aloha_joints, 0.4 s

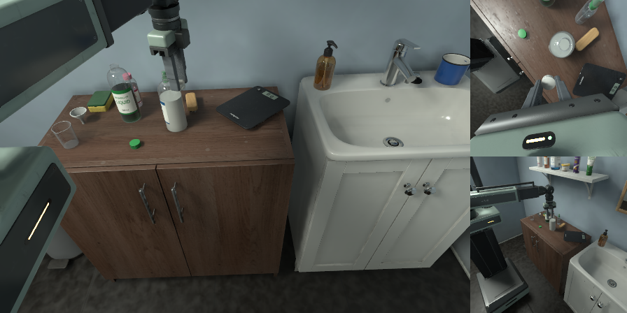R joints -73 129 0 -90 -86, 239 623 206, 1 0 -100, 35 94 1, 31. Torso joints 762. Camera 389 -64 587, -1 72 -69, 100 -2 -4
[-1.278, 0.129, -0.004, -1.566, -1.509, 0.28, 0.762]

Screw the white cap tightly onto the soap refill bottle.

[-1.323, 0.126, -0.002, -1.565, -1.971, 0.19, 0.762]
